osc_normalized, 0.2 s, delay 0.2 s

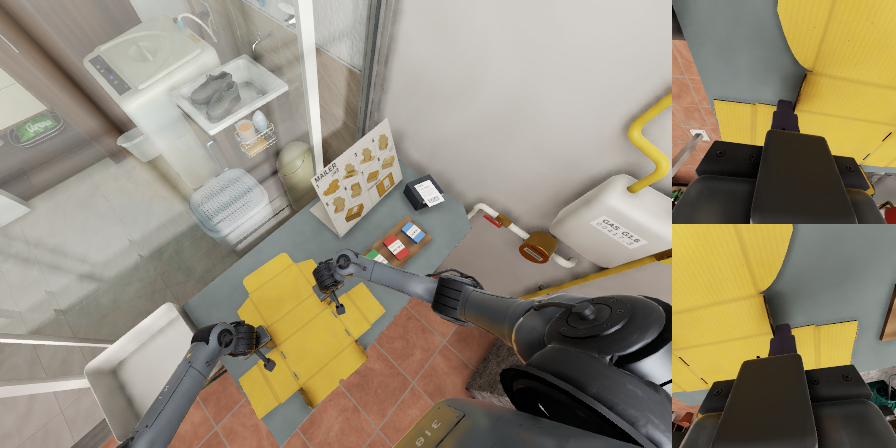R 387 -143 943, 0 -1 -100, -1 -100 1, 0. L 389 134 943, 0 0 -100, -1 -100 0, 0. Base. Camera 210 -38 1894, 36 -27 -89, -61 -79 0

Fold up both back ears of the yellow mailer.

[0.003, 0.133, -0.067, 0.000, 0.000, 0.000, 1.00, -0.001, -0.132, -0.068, 0.000, 0.000, 0.000, 0.99, 0.000, 0.000, 0.000]
